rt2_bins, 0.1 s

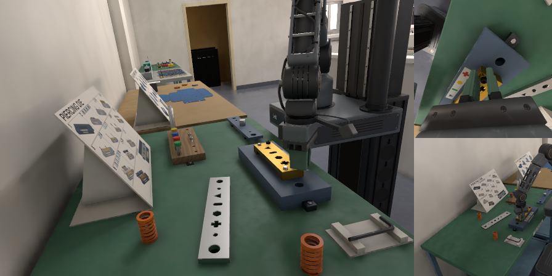R 294 343 75, 0 0 -100, 70 71 0, 17. Base. Camera 592 870 371, -14 -93 -34, -98 19 -11

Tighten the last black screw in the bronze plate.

0 127 127 128 128 128 168 210 128 128 128
